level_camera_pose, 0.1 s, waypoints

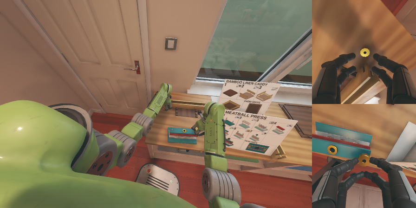R 293 690 260, 1 100 -7, 98 0 18, 23, tips 18 -19 146, 18 20 146, -18 5 141, -18 -5 141. L 89 770 532, 10 99 12, -45 -6 89, 41, tips 18 29 146, 18 -28 146, -18 -28 146, -18 28 146. Base. Camera 1612, 0 81 59, 100 0 0
R573673315501600493598500518023t500500500i500500500m500500500r500500500 L522693383510599512455494589041t500500500i500500500m500500500r500500500 B500500500

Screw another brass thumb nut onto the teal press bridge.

R573673315501600493598500518008t500527487i500461479m500479487r500521487 L523696384508600506455498589043t500501501i500498501m500499501r500502501 B500501500
